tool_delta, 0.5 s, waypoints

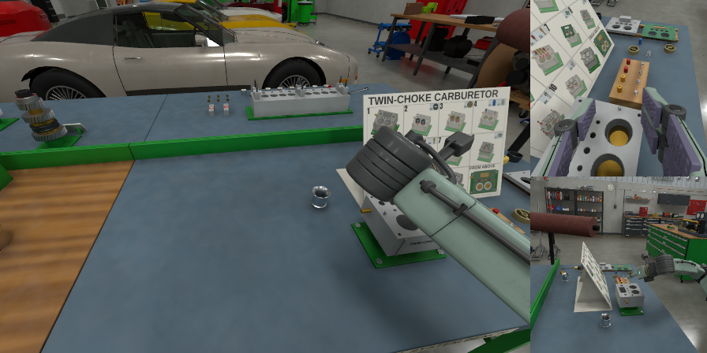R 333 296 307, 77 54 34, 41 0 -91, 52. Base. Head -15 39. Camera 1326, 0 63 77, 100 0 0

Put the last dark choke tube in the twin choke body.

R500500500500500500500 B502489495
